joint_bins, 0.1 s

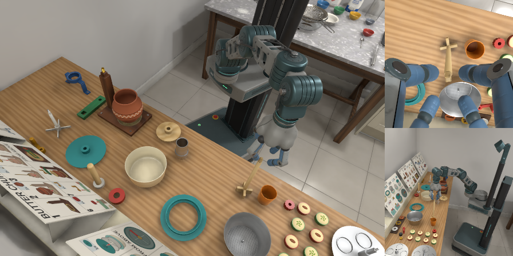R joints -36 -28 40 45 1 95 -17, 404 528 290, 0 0 -100, 17 99 0, 44, tips 0 -31 158, 31 0 158, 0 32 157, -31 0 157. Torso joints 583. Base. Camera 855 718 921, -39 -48 -79, -83 56 7

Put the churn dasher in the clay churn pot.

128 128 128 128 128 128 128 70 128 128 128 128 128 128 128 128 128 128 128 128 128 128 128 128
